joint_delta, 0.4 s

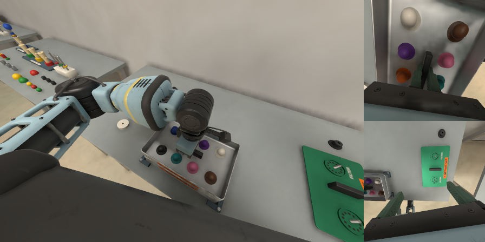R joints 14 121 35 104 -56 99 -150, 410 -402 1150, 0 0 -100, 0 -100 0, 110. L joints 108 21 -84 118 81 -97 -10, 386 36 889, 3 0 -100, -96 27 -3, 14. Torso joints 390. Base. Camera 194 19 1287, 61 15 -78, 25 -97 0

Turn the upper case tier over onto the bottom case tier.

R499501500499500500500500 L496502500487506501486486 B500500500
